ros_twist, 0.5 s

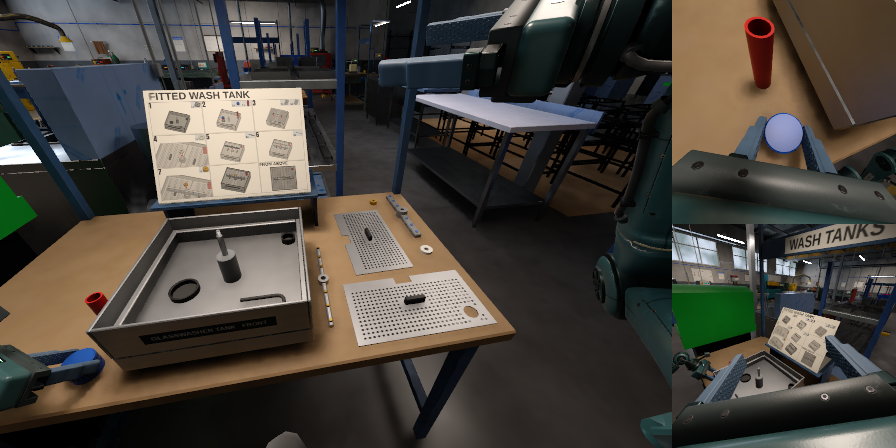R 411 -152 497, 72 70 -7, 68 -67 28, 110. L 424 405 34, 56 -32 -77, -50 -86 0, 48. Base. Head -10 34. Camera 117 -15 493, 82 -14 -56, -17 -99 0

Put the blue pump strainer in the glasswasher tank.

right_twist: {linear: {x: 0.000, y: 0.000, z: 0.000}, angular: {x: 0.00, y: 0.00, z: 0.00}}
right_gripper: {position: 0.110}
left_twist: {linear: {x: 0.004, y: -0.012, z: 0.112}, angular: {x: 0.00, y: 0.00, z: 0.05}}
left_gripper: {position: 0.038}
cmd_vel: {linear: {x: 0.000, y: 0.000}, angular: {z: 0.000}}
head: {pan: 0.00, tilt: 0.00}
